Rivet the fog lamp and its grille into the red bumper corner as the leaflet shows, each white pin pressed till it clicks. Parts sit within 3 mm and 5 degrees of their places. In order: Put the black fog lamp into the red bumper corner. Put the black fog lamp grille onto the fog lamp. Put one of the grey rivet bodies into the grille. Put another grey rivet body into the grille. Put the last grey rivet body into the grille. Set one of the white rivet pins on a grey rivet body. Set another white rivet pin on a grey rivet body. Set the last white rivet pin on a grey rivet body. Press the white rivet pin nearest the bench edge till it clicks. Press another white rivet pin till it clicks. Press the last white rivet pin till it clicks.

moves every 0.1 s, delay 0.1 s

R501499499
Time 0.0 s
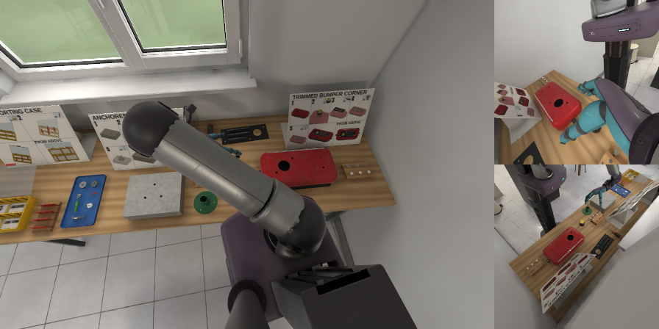C563 R482667360565562544558497418096t515488623i521606624m504606625r487607622l472604602e457574306

B495500500
B482500500
R502499498 B467500500
B458499500
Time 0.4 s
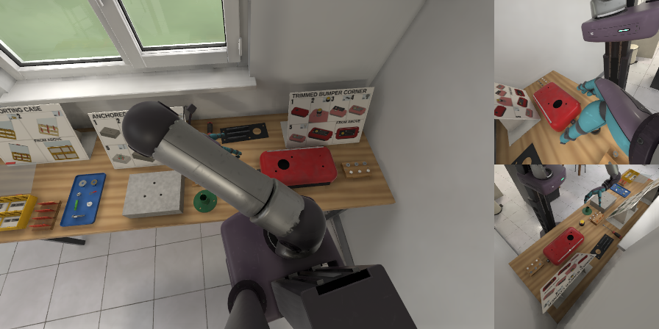C563 R482668359565562543557497418096t515488623i521606624m504606625r487607622l472604602e457574306

B462499500
B476499500
hold
hold
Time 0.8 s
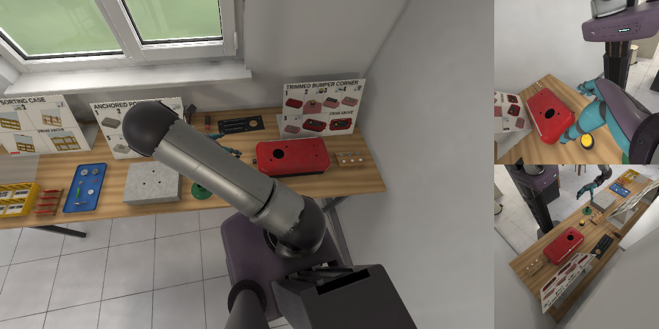C562 R481667361565562544558498418096t515488623i521606624m504606625r487607622l472604602e456574308

hold
hold
hold
hold
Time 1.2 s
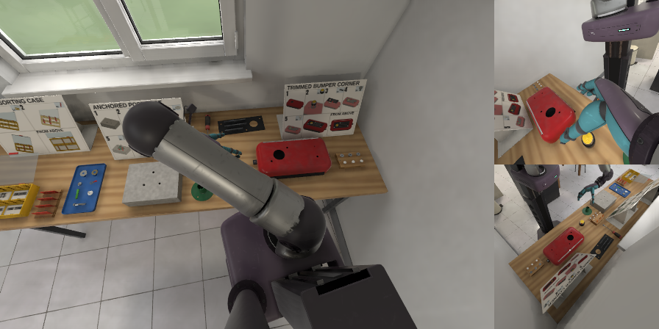C563 R482667360565562544558497418096t515488623i521606624m504606625r487607622l472604602e457574306

hold
hold
hold
Ri499500500m500493500r500499500
Ri497500500m500467494r500480501l501492504
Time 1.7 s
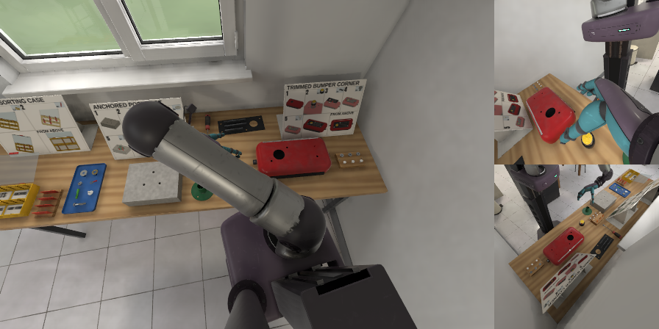C563 R482667360565562544558497418096t515488623i521606624m504605625r487606622l472604602e457574306

Ri495500500m501445473r501448487l503463506
Ri495500500m502450457r502438457l507439486
Rm502473461r502459447l506447460
Rl504474456
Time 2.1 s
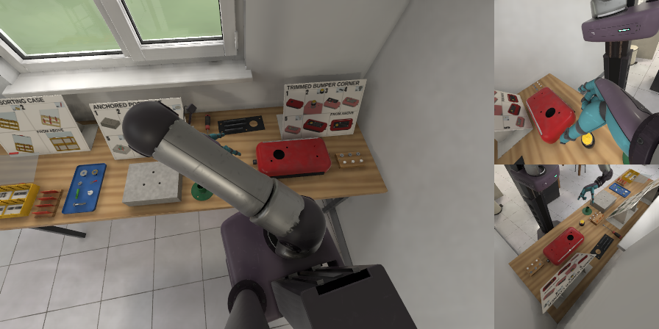C563 R482667360565562544558497418072t515488623i515605624m506545585r489541582l478542589e457574306

Rm501497492r501499488l500497474
Rm500500495r501500498l500500492
Rm500500496r500500498l501500498
R503500499501501502500r500500496l501500496
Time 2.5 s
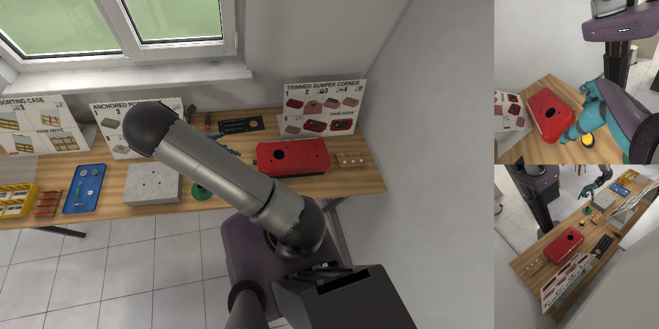C563 R482667360565562544558497418072t515488623i515605624m506544575r490540569l479538563e457574306

R505503498505504505500r500500498l500501497
R509506496509510510500r500500499
R512509494515517516500l500500499e517479507
R514511492520524521500e525471510
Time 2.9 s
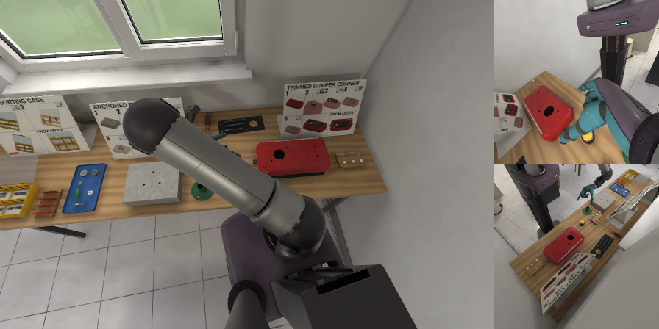C563 R484669359563565543549511413072t515488623i515605624m506543574r490540567l479539560e459570307

R514512490525531525500e532464510
R512511489529539527500e537461508
R509509488531546528500e542459505
R506505489532552528500e545458501
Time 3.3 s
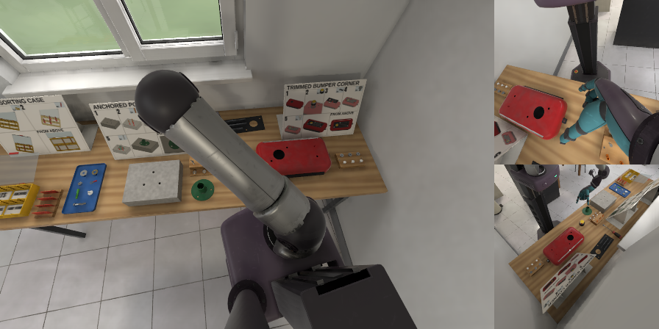C563 R487674356560569539501549413072t515488623i515605624m506543574r490540567l479539560e471557310

R504500491531555527500e547460497
R504495494528557525500e547463494
R504492497525555523500e544467491
R506490499522551520500e540472489
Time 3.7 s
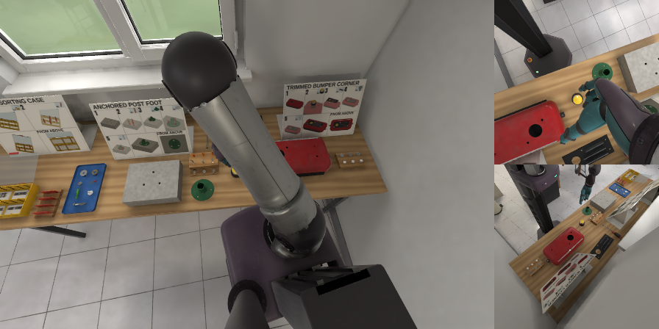C563 R488674353560576524436564457072t515488623i515605624m506543574r490540567l479539560e486544308

R507489501518544517500
R507490501514535513500
R506492501509524509500
R504495500505513505500
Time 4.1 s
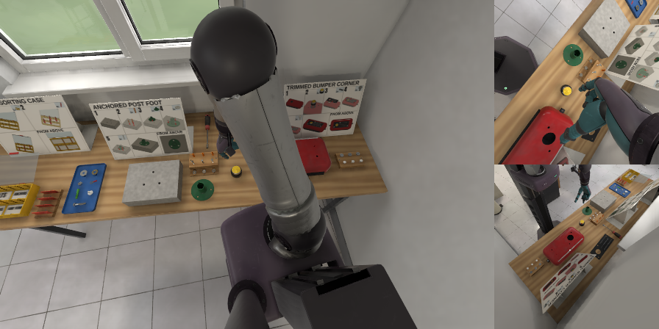C563 R489671353555583513417555500072t515488623i515605624m506543574r490540567l479539560e495538305

hold
R502499499501501501500
hold
hold
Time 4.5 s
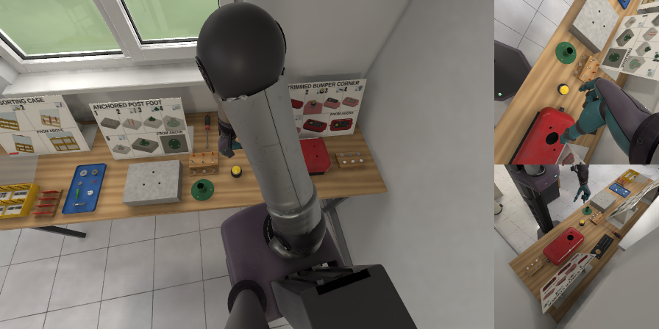C563 R490670353553584511415553508072t515488623i515605624m506543574r490540567l479539560e497537303

hold
hold
hold
R502499499
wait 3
R502501499500502500500
R502504500501505500500
R502508501502509501500e498504508
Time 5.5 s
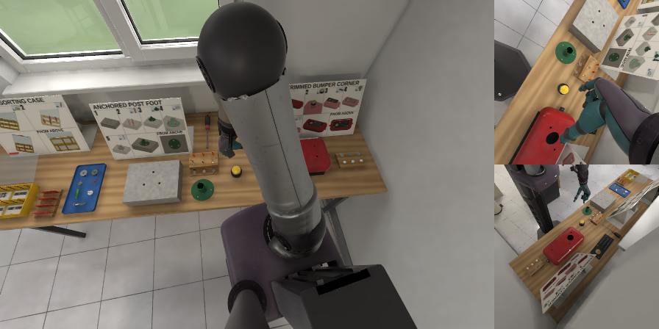C563 R490670353554584510416553510072t515488623i515605624m506543574r490540567l479539560e497537304

R502513502503513501500e497506511
R502517502504517502500e496508514
R502521503506521502500e492511515
R502524503507525503500e490513517
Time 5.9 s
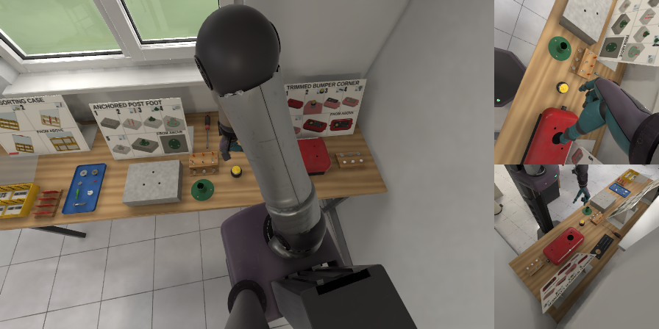C563 R491676354554584504418551528072t515488623i515605624m506543574r490540567l479539560e495540308

R503527503508529505500e489515520
R503529503509531507500
R504530503510534508500e489520524
R504531503511536509500e489523525
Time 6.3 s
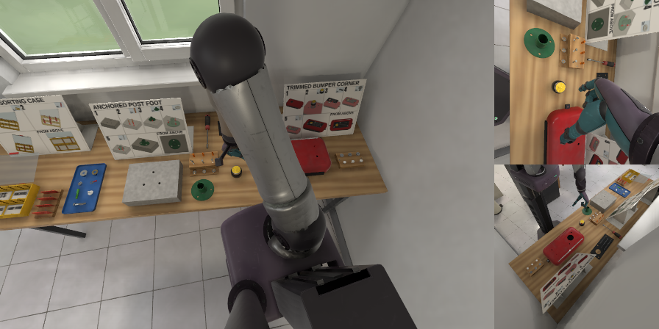C563 R491685355549587495429543556072t515488623i515605624m506543574r490540567l479539560e492544313

R504531502512537511500e488526526
R504531502512538514500e489528527
R505529501513538516500e490530528
R505527501514538518500e492532528
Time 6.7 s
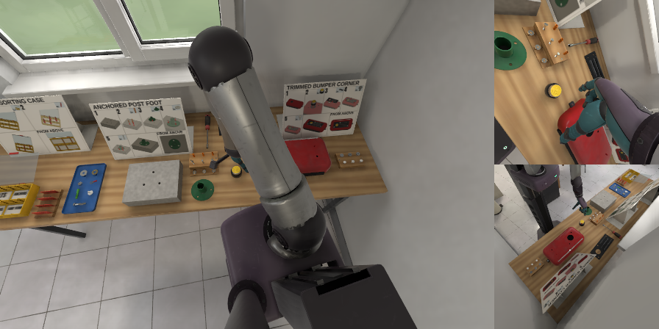C563 R491696356532594489458525587072t515488623i515605624m506543574r490540567l479539560e488552322

R505524499514538520500e493533528
R506520498514537521500e494534527
R506516497514536523500e495535525
R506513496514534523500e497535524
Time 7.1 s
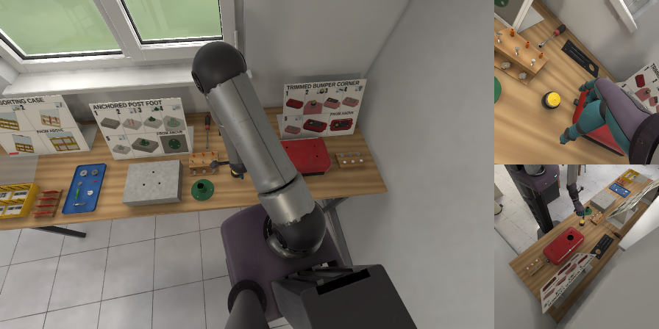C563 R492706356502600498503502600072t515488623i515605624m506543574r490540567l479539560e485566334

R506509496513532524500e498535521
R506506495513529524500e499534520
R507502494512526524500e501533518
R507500493512524523500e502532517
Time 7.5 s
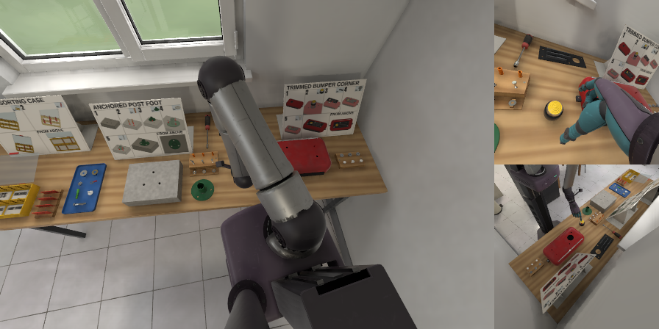C563 R493708355479597515536493593072t515488623i515605624m506543574r490540567l479539560e485575339

R507498493511521522500e502529515
R506497492509519520500e502526512
R505496493508516518500e502522510
R505496494507513515500e502519508
